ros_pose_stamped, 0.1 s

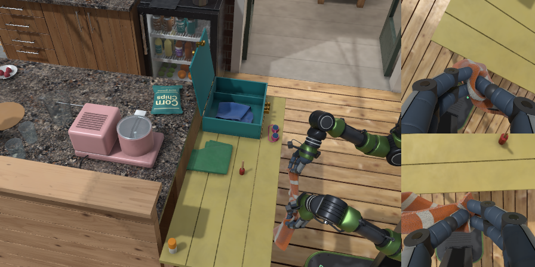R 424 -125 239, 31 0 -95, 3 -100 1, 0, tips 0 -8 144, 12 7 147, -12 8 146. L 425 127 239, 31 0 -95, 36 -92 12, 0, tips 0 15 144, 12 -2 146, -12 -1 145. Base. Camera 587 930 1472, 14 -68 -72, -98 -20 -1
right_pose: {position: {x: 0.4238, y: -0.1253, z: 0.2389}, orientation: {x: 0.987, y: 0.018, z: 0.158, w: 0.004}}
right_gripper: {position: 0.0000}
right_thumb: {thumb_x: 0.0000, thumb_y: -0.0077, thumb_z: 0.1441}
right_index: {index_x: 0.0115, index_y: 0.0066, index_z: 0.1473}
right_middle: {middle_x: -0.0115, middle_y: 0.0079, middle_z: 0.1460}
left_pose: {position: {x: 0.4251, y: 0.1266, z: 0.2391}, orientation: {x: 0.968, y: 0.192, z: 0.156, w: 0.031}}
left_gripper: {position: 0.0000}
left_thumb: {thumb_x: 0.0000, thumb_y: 0.0150, thumb_z: 0.1437}
left_index: {index_x: 0.0115, index_y: -0.0024, index_z: 0.1456}
left_middle: {middle_x: -0.0115, middle_y: -0.0006, middle_z: 0.1454}
base: {forward: 0.0000, left: 0.0000, turn_left: 0.000}

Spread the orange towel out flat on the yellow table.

right_pose: {position: {x: 0.4238, y: -0.1255, z: 0.2374}, orientation: {x: 0.987, y: 0.017, z: 0.159, w: 0.004}}
right_thumb: {thumb_x: 0.0000, thumb_y: 0.0168, thumb_z: 0.1285}
right_index: {index_x: 0.0115, index_y: -0.0163, index_z: 0.1348}
right_middle: {middle_x: -0.0115, middle_y: -0.0132, middle_z: 0.1353}
left_pose: {position: {x: 0.4251, y: 0.1263, z: 0.2375}, orientation: {x: 0.970, y: 0.187, z: 0.154, w: 0.029}}
left_thumb: {thumb_x: 0.0000, thumb_y: -0.0096, thumb_z: 0.1310}
left_index: {index_x: 0.0115, index_y: 0.0168, index_z: 0.1347}
left_middle: {middle_x: -0.0115, middle_y: 0.0189, middle_z: 0.1340}
base: {forward: 0.0000, left: 0.0001, turn_left: 0.000}
